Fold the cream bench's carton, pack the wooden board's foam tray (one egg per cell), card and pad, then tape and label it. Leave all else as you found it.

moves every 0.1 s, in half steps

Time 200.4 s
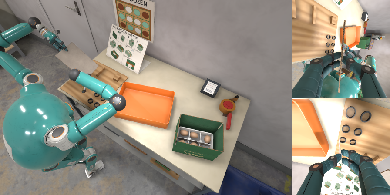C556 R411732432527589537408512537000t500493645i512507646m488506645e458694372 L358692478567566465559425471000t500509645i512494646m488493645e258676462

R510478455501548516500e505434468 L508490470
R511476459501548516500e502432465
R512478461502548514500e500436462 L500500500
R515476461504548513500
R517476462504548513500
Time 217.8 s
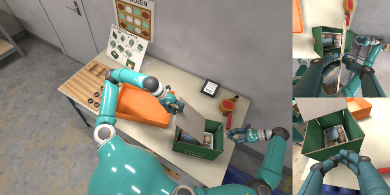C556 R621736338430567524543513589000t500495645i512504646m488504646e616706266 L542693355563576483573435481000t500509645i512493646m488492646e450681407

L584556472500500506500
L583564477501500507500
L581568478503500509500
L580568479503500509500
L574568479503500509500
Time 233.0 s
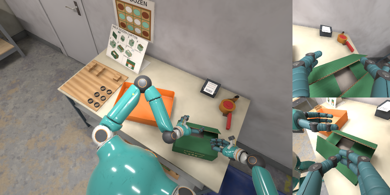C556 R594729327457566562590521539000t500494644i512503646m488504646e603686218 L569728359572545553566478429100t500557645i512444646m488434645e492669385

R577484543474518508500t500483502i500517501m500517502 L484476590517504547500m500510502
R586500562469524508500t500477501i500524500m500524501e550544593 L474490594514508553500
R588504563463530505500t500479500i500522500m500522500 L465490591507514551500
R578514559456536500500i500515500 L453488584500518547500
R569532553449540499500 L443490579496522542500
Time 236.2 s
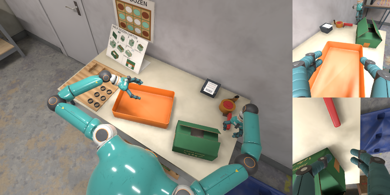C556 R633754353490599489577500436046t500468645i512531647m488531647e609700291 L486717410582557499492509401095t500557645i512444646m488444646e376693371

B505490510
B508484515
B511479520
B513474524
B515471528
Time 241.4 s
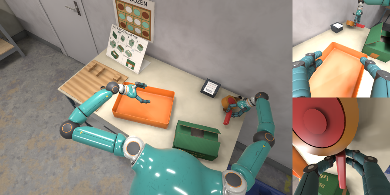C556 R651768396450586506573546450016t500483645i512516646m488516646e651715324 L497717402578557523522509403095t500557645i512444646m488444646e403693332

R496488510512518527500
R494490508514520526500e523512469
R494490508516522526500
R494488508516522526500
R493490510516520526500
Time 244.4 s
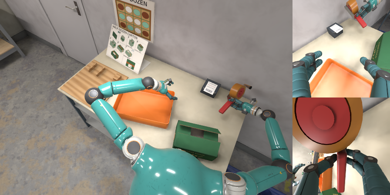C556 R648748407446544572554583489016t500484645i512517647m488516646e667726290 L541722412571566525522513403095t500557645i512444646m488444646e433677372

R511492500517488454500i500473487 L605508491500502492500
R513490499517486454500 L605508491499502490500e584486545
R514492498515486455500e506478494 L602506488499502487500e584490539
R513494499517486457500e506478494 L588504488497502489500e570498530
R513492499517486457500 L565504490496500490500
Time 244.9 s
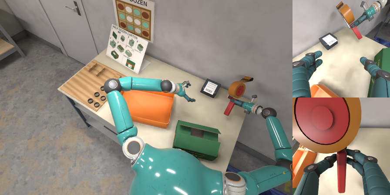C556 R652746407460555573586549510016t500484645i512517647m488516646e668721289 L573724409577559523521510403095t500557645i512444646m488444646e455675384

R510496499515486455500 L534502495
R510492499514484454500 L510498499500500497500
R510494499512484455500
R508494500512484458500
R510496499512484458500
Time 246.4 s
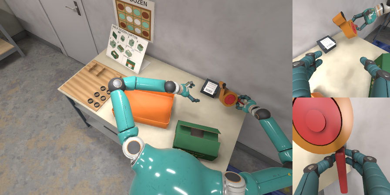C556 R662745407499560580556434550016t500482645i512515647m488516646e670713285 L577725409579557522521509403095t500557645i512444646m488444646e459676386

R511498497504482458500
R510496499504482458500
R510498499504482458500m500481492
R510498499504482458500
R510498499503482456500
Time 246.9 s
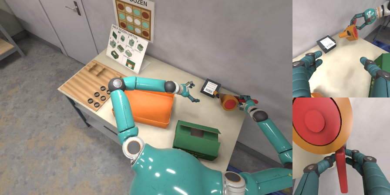C556 R666745406510554583509416554016t500482646i512514646m488516646e670712284 L577725409579557522521509403095t500557645i512444646m488444646e459676386

R511496497503484456500
R511498497503484456500
R510498499503484456500
R511498500501484455500
R513498499503482456500e500492497
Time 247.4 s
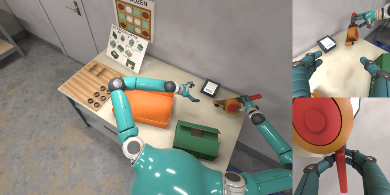C556 R669744406519547586468420551016t500482646i512515646m488515646e671712282 L577725409579557522521509403095t500557645i512444646m488444646e459676386

R513498499504482460500
R520496498510482476500
R527500496517482492500
R531496498521482502500
R531496498524482508500
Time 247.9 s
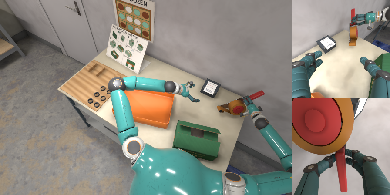C556 R676743407512532594441426532016t500482646i512515646m488515646e671713278 L577725409579557522521509403095t500557645i512444646m488444646e459676386

R531496498525482509500
R531498498525482509500
R531496498527484511500
R530498499528486509500
R530498499531486509500
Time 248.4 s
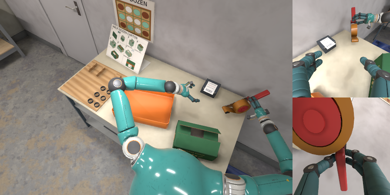C556 R684743407495507600444417503016t500482646i512514646m488515646e670724277 L577725409579557522521509403095t500557645i512444646m488444646e459676386

R528498498530488508500
R517496498518492505500
hold
R499496501
hold
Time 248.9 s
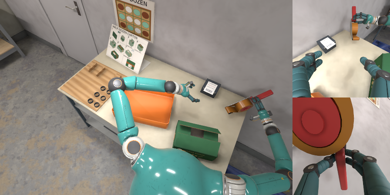C556 R688742406489493599447416488016t500482646i512514646m488515646e668730280 L577725409579557522521509403095t500557645i512444646m488444646e459676386

hold
B496503495
B488509486
Ri500476487m500482493 B480515476
B473521468
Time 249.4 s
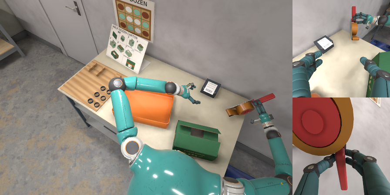C556 R688743397493493599446416490016t500482646i512514646m488515646e663730271 L578725404580558519517509402095t500557645i512444646m488444646e458676385

B466526460
B461531453
B458534448
B455536445
B454537444
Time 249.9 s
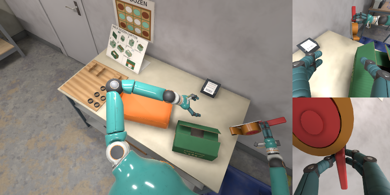C556 R684742358509493599445416499016t500482646i512514646m488516646e636730234 L576725383582557506501509400095t500557645i512444646m488444646e455676384

B454537444
B456536446
B459533450
B463529455
B469525462
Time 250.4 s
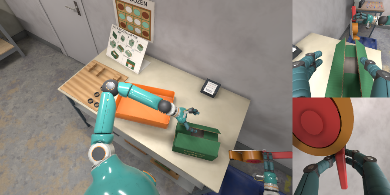C556 R668742307530493595446416511016t500482646i512514646m488516646e599730200 L568725355581557488479509403095t500557645i512444646m488444646e451676382

B476519470
B483513479
B490507488
hold
hold
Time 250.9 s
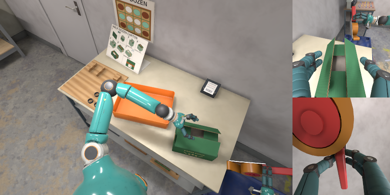C556 R661742292537493593447416515016t500482646i512514646m488516646e585730190 L565724346580557482473509404095t500557645i512444646m488444646e450676382

hold
hold
hold
hold
hold
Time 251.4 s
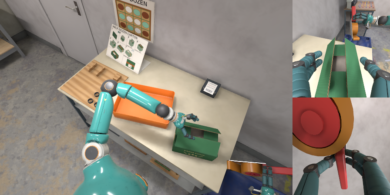C556 R662742292537493593447416515016t500482646i512514646m488516646e585730190 L565725346580557482473509404095t500557645i512444646m488444646e450676382

R497498523480500508500
R493496548463504513500
R494490566466518510500
R491498578479528507500
R490502573503518500500
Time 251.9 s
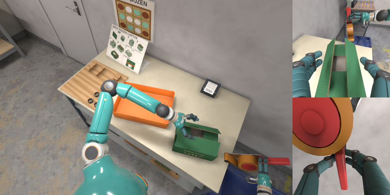C556 R661742306547516587457419539016t500482646i512514646m488516646e589719196 L565725346580557482473509404095t500557645i512444646m488444646e450676382

R494508561524506494500
R502522548530498491500
R503530544526480492500
R499530542519470493500
R497516525510480496500
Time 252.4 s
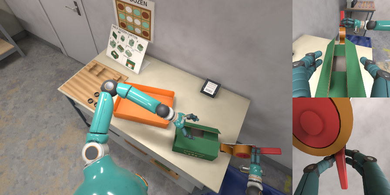C556 R660748320538495592448416516016t500482646i512514645m488516646e587740213 L565725346580557482473509404095t500557645i512444646m488444646e450676382

hold
hold
hold
L500524503
L503548506
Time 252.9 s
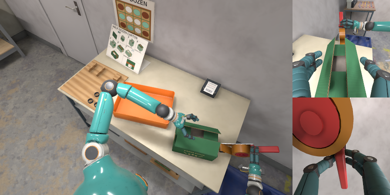C556 R660748321535493593447416514016t500482646i512514645m488516646e586740214 L565726347580557482473509404095t500557645i512444646m488444646e450677382

L503566506500498500500
L501570507t500498500i500505500m500505500
L500566506t500491500
L501558504i500505500m500505500e510538507
Rt500529485i500477488 L501548501501500499500t500498500i500505500m500505500e510530504
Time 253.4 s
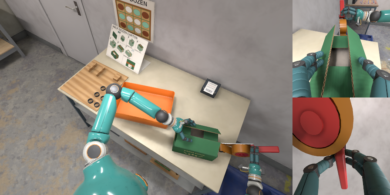C556 R660748321536493593447416514016t500482646i512514645m488516646e586740214 L566744348580557483474509404084t500550645i512449646m488448646e454688385

L500544500503500500500t500505500i500506500m500500501e506532506
L500544500t500495501i500508501m500508501
R498500504 L500542500t500492500i500508500m500507500
R484500512503500500500 L501540499i500507500m500508500
R468502519507502502500 L503536500t500492499i500506499m500509499
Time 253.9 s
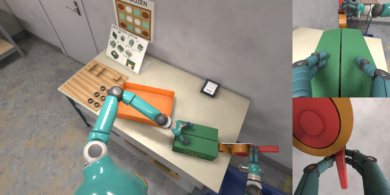C556 R659748322536493593447416514016t500482646i512514645m488516646e586741215 L566752348581557484473511404072t500545646i512458647m488454647e455696386

R468502516515504519500 L503528500t500491500i500505500m500509500
R477500511520504536500 Lt500489499i500504500m500510500
R484498510523500542500i500479490
R491498511520498542500 Lt500496500i500499500m500506500
R498490510516498540500t500531484i500483492 Lt500501500i500496500m500503500
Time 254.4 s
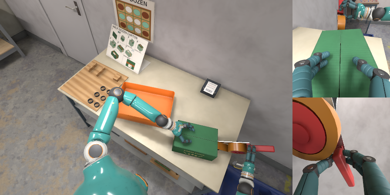C556 R654749324541489590470405502017t500480646i512510644m488516646e583748214 L567753348581556484473511404058t500536645i512464646m488458646e455697387

R503480509512496538500 L500518503500498503500t500505501i500495500m500500501
R501466507508496528500 Lt500506501i500495500m500499501
R496454507504496513500 Lt500507501i500496500m500498501
R497444503497498491500 Lt500507501i500497500
R499444501489498474500 Lt500507501m500497501
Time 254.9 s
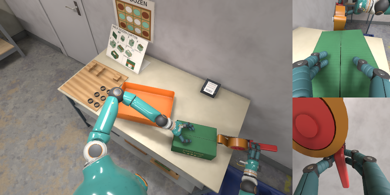C556 R655740325541490590482402498016t500481646i512513645m488515646e586741212 L567753348581556484474511404062t500537645i512458646m488459646e455697387

R486440505487498463500 Li500498500
R472438508486500456500 Lt500508501m500496501
R463440510484500454500
R457440513486500453500
R454442513487500452500 Li500499500
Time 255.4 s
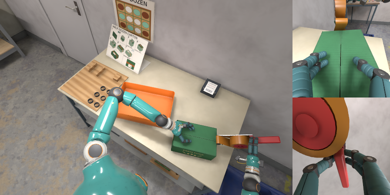C556 R646723328536488592444418511016t500481646i512513645m488515646e588735209 L567753348581556484474511404063t500538645i512456646m488459646e455697387

R453448514486500453500 L500520500
R450454514487500454500
R444462517486500453500
R442468517486500453500t500531483
R442468517486500453500
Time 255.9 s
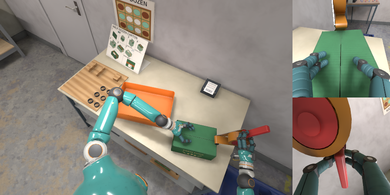C556 R631711332530486594414454521016t500482645i512514645m488515646e589731206 L567753348581556484474511404063t500538645i512456646m488459646e455698387

R442472517486500453500
R442474517487500452500t500529485i500478490
R440486518487502452500
R437494518486502453500
R436498520484500452500
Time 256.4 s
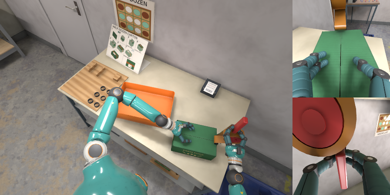C556 R614707336525487596403500526016t500483645i512515646m488516646e590724206 L567753348581556484474511404063t500538645i512456646m488459646e455698387

R437498518486500453500
R442504517488500459500
R446506516491500467500
R454512513498498483500
R462518512502494496500
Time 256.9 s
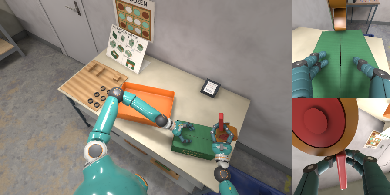C556 R598708341521488597409534524016t500483645i512516646m488516646e591720209 L567753348581556484474511404063t500538645i512456646m488459646e455698387

R466522510503494503500
R466522510504494504500
R460522513i500477489m500479491e498520516
R457518513
R450512514
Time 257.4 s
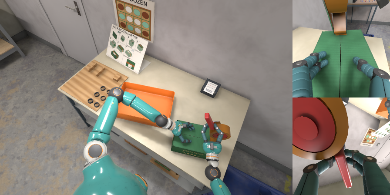C556 R587711344517485597408534521016t500483645i512514646m488518647e591725213 L567753348581556484474511404063t500538645i512456646m488459646e455698387

R452510513500498506500
R470510509
hold
hold
R503510503
L501518501497498506500
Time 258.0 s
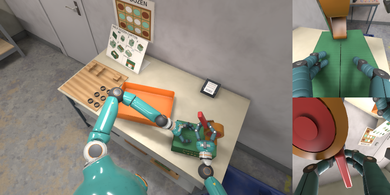C556 R580711345517485597408534521016t500483645i512514646m488518647e591726217 L567753348581556484474511404063t500538645i512456646m488459646e455698387

R501510501498500507500 L506508506474490514500t500509500i500499500m500495500
L510500510450484520500t500507500i500498500e514452489
L510498513449482519500t500504500m500496501e520442484
L508500514457484516500m500495501e512462489
L508502514463486513500e504500499
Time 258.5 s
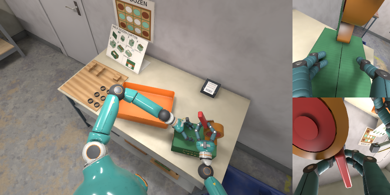C556 R580711345517485597408534521016t500483645i512514646m488518647e591725217 L569750349577558475486477404074t500547645i512454646m488459646e458687384

R503512503 L510502516459484515500t500502500i500498500m500490501e491540511
Rt500528486i500479490m500477490 L511498520447482517500m500488501e485570517
L512496524437480518500t500502500i500497500m500485501
L513496529433478520500t500502500m500482501
L512498530433480520500m500481501
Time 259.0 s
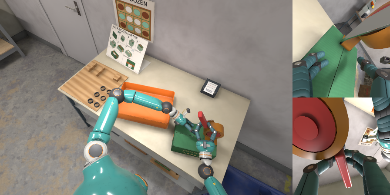C556 R579711345517485597408534521016t500483645i512514646m488518647e591725217 L571746354575553460508433426077t500550645i512451646m488460646e455701387

L512502533433480520500m500479500
L512508536436478520500t500502500i500498500m500477499
L512510536436478520500m500476498
R493512504 L509514530446482516500t500501500m500476497
R469514511498498504500 L502518517469492508500m500477496
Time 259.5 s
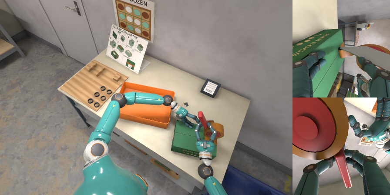C556 R579711345517485597408533521016t500482645i512514646m488518647e591725217 L575743362576539448532408477082t500552646i512453647m488452649e457712387

R446512516500498503500 L500520506489498503500i500495500m500479495
R437512515 Li500493500
R436512514498498504500 Lm500479494
R439514514498498504500 Li500492499
R439514517498498504500 Li500492499
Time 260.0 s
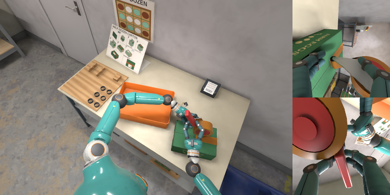C556 R562712349516485598409536520016t500482645i512513645m488518647e590728227 L575743363576538447533407481083t500551646i512453647m488450648e457713387

R437512515498498504500 Li500491499m500480494
R437512515500498503500e487518548 Lm500480494
R437514518499498501500e485518551 Li500491499
R439516520499498501500i500481491e482516553 Li500491499
R439518520497498500500 Li500490499
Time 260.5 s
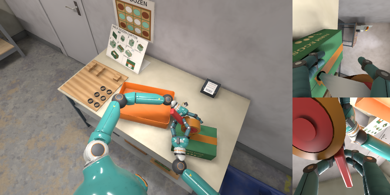C556 R545713353514484598410539519016t500482645i512513645m488518647e586732240 L575743362576538447533407481084t500551646i512451647m488450647e457713387

R437518518496498498500
R437518518496500498500 Li500490498
R439518520496500498500
R442518520496498498500
R446516518495500491500 Li500490498m500481496
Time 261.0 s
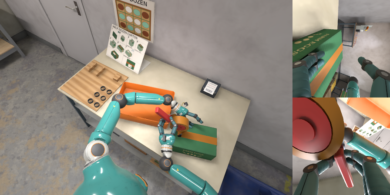C556 R528715357512486598413547517016t500482645i512513645m488518647e580734254 L575743362576538447533407481084t500551646i512451647m488449646e457713387

R453512517492504477500
R460514513490506466500 Li500489498
R464522512488504459500e485464539
R464532512487504454500e483466538
R466540513487504454500e479472536 Lm500482496
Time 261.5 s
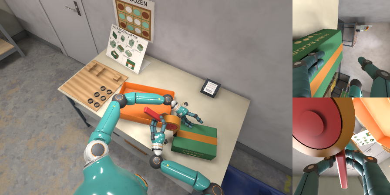C556 R516720360512491599436575515016t500483645i512515646m488516646e575726266 L575743362576538447533407481085t500551646i512451647m488449647e457713387

R464542512488504453500e475476538
R463540510490502452500i500478490e471476539 Li500489499
R462542512487502452500 Lm500483497
R460544513487504452500t500526487i500476489m500478490 Li500488499
R460550513489504450500 Li500489498
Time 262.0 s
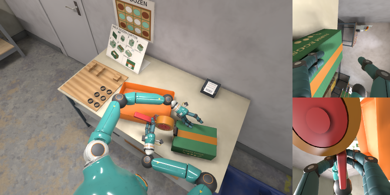C556 R506732363513497599476597506016t500484645i512517646m488517646e566721277 L575743362576538447533407481085t500551646i512450647m488448647e457713387

R460554513488502453500 Lm500484497
R462556512491502459500
R460558510492502466500 Lm500485497
R466558510492500474500
R479556507493498484500e470516515
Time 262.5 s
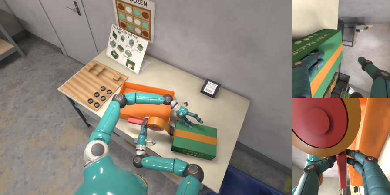C556 R495748366514500599511599499016t500484645i512517646m488517646e554723286 L575743362576538447533407481085t500551646i512450647m488448647e457713387

R493548504496500490500e483514508
R499526501e491508503 Lm500485497
Re499500501 Li500488497m500486497
hold
hold
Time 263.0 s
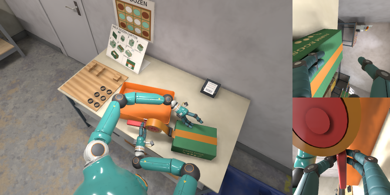C556 R494754366514501599515599497016t500484645i512517646m488517646e551725287 L575743362576538447533407481084t500551646i512451647m488449647e457713387

Lm500486497
Li500487498
R503502503 Lm500487497
R504502504 Li500486498
hold
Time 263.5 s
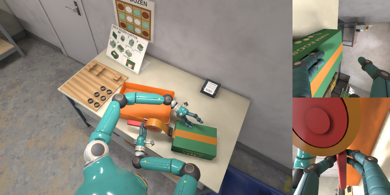C556 R495754366514501599515599497016t500484645i512517646m488517646e552725287 L575743362576538447533407481085t500552646i512450647m488449647e457713387

hold
R510510502499500501500i500474488m500477489 Li500486497
R518518502500500506500 Lm500487497
R521514502498500504500
R518506502499500501500
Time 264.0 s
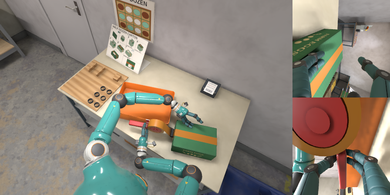C556 R498757366514502599511599497016t500484645i512517646m488517646e554727285 L575743362576538447533407481084t500552646i512451647m488449647e457713387

R513502499500500503500 Lm500487497
R510502499501502504500
R513502499501502507500 Li500485497
R514502500501502507500
R516502499501502507500
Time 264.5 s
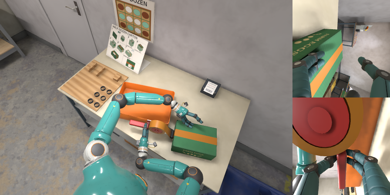C556 R499757366513501599504600499016t500484645i512517646m488517646e555729284 L575743362576538447533407481084t500552646i512451647m488450646e457713387

R516504499501502507500 Li500484497
R516504499503502506500
R516502499501502504500
Rt500525488i500473487 Lm500487498
R510502502499502499500 Li500484497
